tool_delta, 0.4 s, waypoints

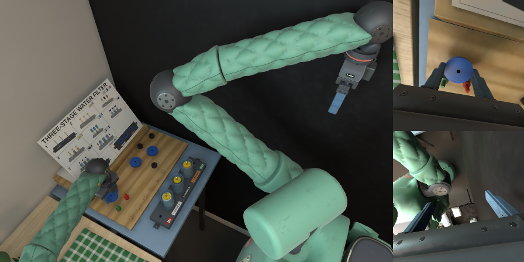R 375 536 567, 0 100 0, 51 0 86, 110. L -393 1123 579, 0 100 0, 46 0 89, 54. Base. Camera 2059, -1 77 64, 100 2 0

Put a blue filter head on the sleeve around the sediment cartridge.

R500501500500500500500 L377546413500500501497 B500500500
